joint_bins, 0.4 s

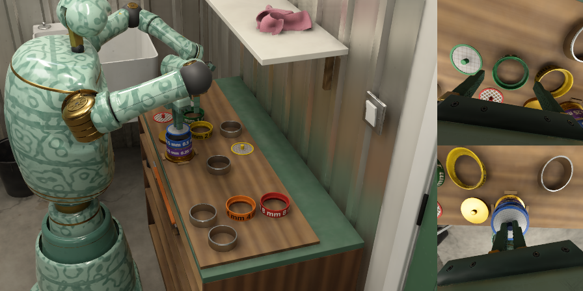R joints 120 10 -108 111 127 -84 104, 386 3 136, 0 -1 -100, 27 -96 1, 12. L joints 111 47 -114 105 118 -86 82, 494 240 79, -1 0 -100, 2 -100 0, 104. Torso joints 267. Base. Camera 77 -1545 1076, 23 80 -55, 96 -28 0

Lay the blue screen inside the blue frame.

126 128 127 128 125 129 128 0 128 128 128 128 128 128 128 241 128 128 128 128
